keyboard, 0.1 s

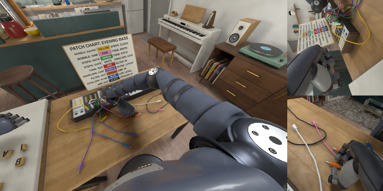R -73 594 348, 28 91 29, 73 -1 -69, 10, tips 17 29 107, 17 65 108, 6 43 75, -10 40 66, -22 39 60. L -580 429 179, -38 70 60, -84 0 -54, 10, tips 17 -29 107, 17 -65 107, 6 -43 74, -10 -40 66, -21 -40 59. Base. Camera 604, 0 78 63, 100 0 0

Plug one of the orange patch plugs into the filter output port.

R> d1 f5 x7 index 1 -1 0
